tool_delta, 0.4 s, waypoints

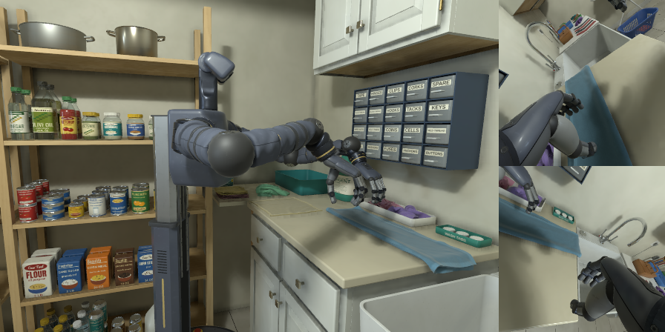R 275 203 801, 0 100 0, 99 0 -12, 40, tips 15 19 124, 21 74 125, 4 75 125, -13 75 122, -28 77 109. L 450 263 1072, -1 100 1, -44 -1 90, 69, tips 15 -5 124, 21 -89 125, 4 -89 125, -13 -89 122, -28 -91 108. Base. Camera 1286, 0 13 99, 100 -1 0

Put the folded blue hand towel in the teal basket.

R500500500t500500500l500500500 L470448559501500514501t500500500i500500500m500500500r500500500l500499500 B500500500
